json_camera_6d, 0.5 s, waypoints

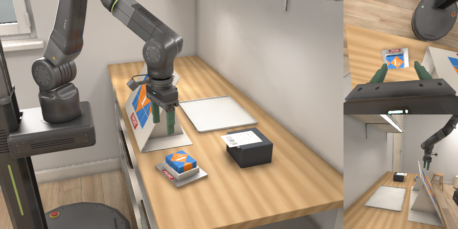R -26 29 1053, 3 90 43, -52 -35 78, 75. Base. Camera 650, -3 -90 -43
{"arm": {"position": [-0.026, 0.029, 1.053], "rotation": [-0.852, 0.251, -0.459, -0.522, -0.353, 0.776], "gripper": 0.075}, "base": [0.000, 0.000, 0.000]}

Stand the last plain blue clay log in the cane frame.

{"done": true}
